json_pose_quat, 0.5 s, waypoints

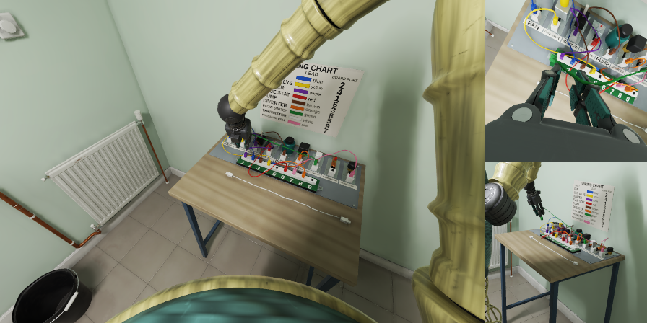R 749 19 204, 45 -14 -88, -28 -96 1, 26. Base. Camera 133 3 685, 72 2 -69, 3 -100 0
{"arm": {"position": [0.749, 0.019, 0.204], "rotation": [0.037, 0.961, -0.135, 0.239], "gripper": 0.026}, "base": [0.000, 0.000, 0.000]}

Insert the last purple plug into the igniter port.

{"arm": {"position": [0.693, 0.019, 0.186], "rotation": [0.016, 0.970, -0.055, 0.238]}}
